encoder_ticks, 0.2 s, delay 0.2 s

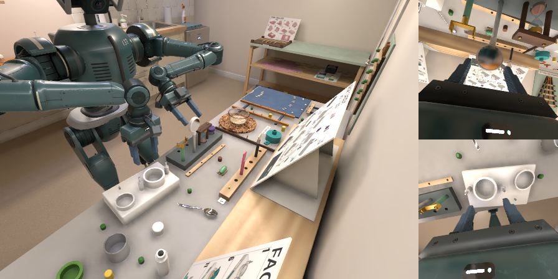R joints 103 42 -104 108 -83 82 -116, 437 -162 159, 0 0 -100, 0 -100 0, 63. L joints 88 29 -100 134 -152 98 105, 439 68 188, 81 -2 -58, 1 100 -2, 73. Torso joints 364. Base. Camera 882 -489 605, -44 68 -59, 82 57 4
3215,2522,862,3273,1105,2977,730,63,3048,2383,911,3573,321,3158,3244,73,364,0,0,2048

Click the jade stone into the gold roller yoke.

3215,2522,863,3272,1106,2978,729,63,3078,2415,1058,3514,508,3117,3246,43,363,0,0,2048
